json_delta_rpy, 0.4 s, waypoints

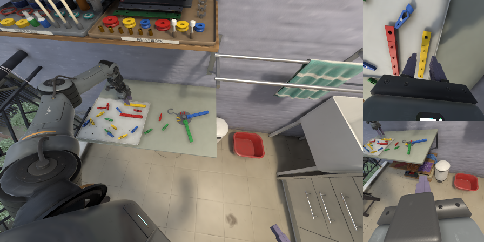R 309 -326 229, 49 76 -43, 84 -55 0, 0. L 383 691 72, 0 0 -100, 87 49 0, 36. Base. Camera 209 40 809, 35 29 -89, 63 -77 0

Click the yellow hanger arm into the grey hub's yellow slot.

{"right": {"position": {"x": 0.0, "y": -0.6, "z": 0.3}}, "left": {"position": {"x": -4.0, "y": 7.8, "z": -13.8}, "rotation": {"roll": 0.2, "pitch": 0.3, "yaw": 3.1}}, "base": {"forward": 0.1, "left": -0.1, "turn_left": 0.0}}
